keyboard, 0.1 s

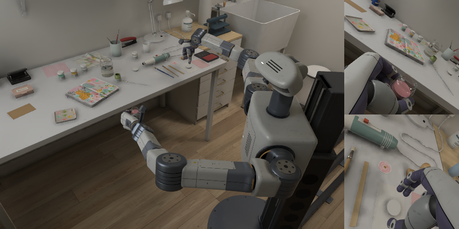R 108 816 1631, -1 100 0, -35 -1 94, 50, tips 15 15 125, 23 79 125, 6 79 125, -10 40 66, -21 39 60. L -171 815 1068, 21 32 92, 97 5 -24, 10, tips 17 -25 123, 17 -54 124, 6 -46 60, -10 -43 56, -22 -42 51. Base. Camera 886, 1 61 79, 100 -1 0

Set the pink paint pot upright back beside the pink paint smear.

R> a9 r7 s19 e1 L> q2 x10
